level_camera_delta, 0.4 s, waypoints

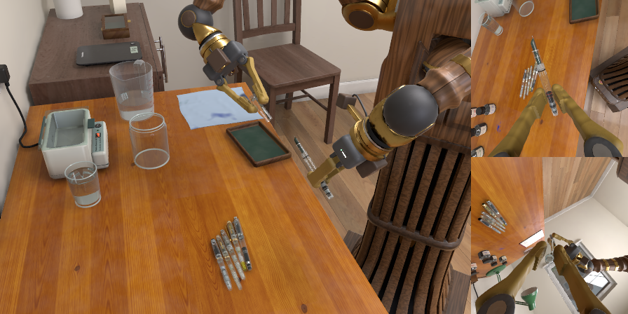R 40 415 770, 58 56 -59, 71 -70 4, 12. L 151 480 616, -46 82 34, 76 16 64, 11. Camera 666, 0 58 81, 100 0 0

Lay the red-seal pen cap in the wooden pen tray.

R507540600545573444488 L500500500453585535489
